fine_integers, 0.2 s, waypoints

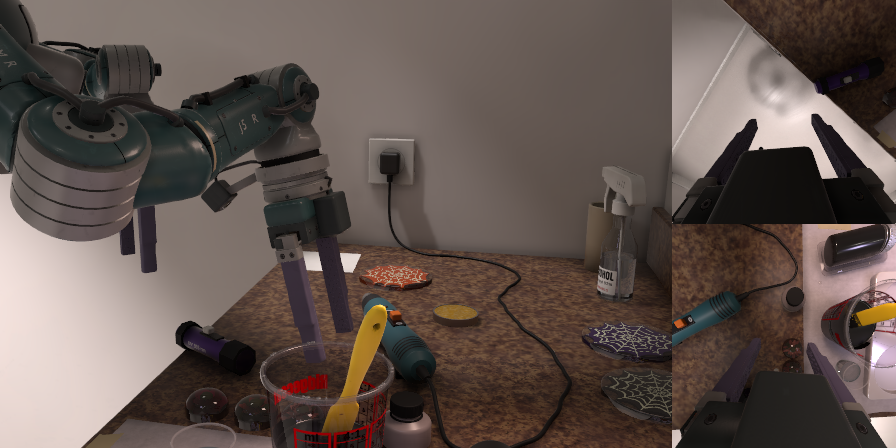R 331 -334 91, 13 -19 -97, -79 -61 1, 68. L 241 -14 107, 0 0 -100, 0 -100 0, 80. Camera 0 -880 359, 51 82 -24, 85 -53 0
33120,-33405,9134,27078,-13218,3039,6800,24060,-1449,10656,31413,4,-14,8000

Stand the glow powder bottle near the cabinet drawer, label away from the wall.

34616,-35109,8905,23778,-16990,3725,6800,24067,-1437,10612,31407,1,-22,8000
